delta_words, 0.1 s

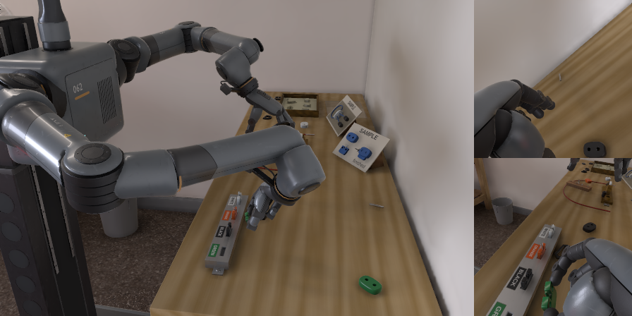R 22 504 797, -48 88 1, 18 9 98, 15, tips 17 24 107, 26 67 109, 6 44 68, -13 41 61. L 80 423 1096, 0 100 0, -98 0 22, 96, tips 17 13 122, 29 -106 123, 6 -107 125, -18 -107 121. Base. Camera 592, -1 40 91, 100 2 0

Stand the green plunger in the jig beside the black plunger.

R left 25 down 13 near 6 tipnear 1 cw 2 tipleft 9 close 3t500501499i500497499m500500500r500501499 L right 0 B500500500
